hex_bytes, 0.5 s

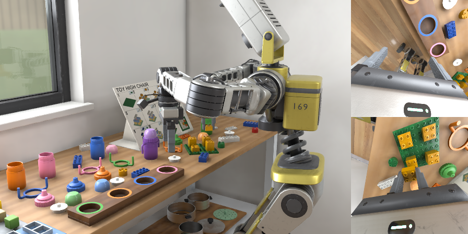R 144 453 1717, 1 100 1, -99 1 -11, 31. L -23 373 1217, 0 100 0, -15 0 99, 110. Base. Camera 545, 0 23 97, 100 0 0

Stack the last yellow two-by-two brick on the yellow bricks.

B3DB2492B80680077AFF7800800800800800800000800800800
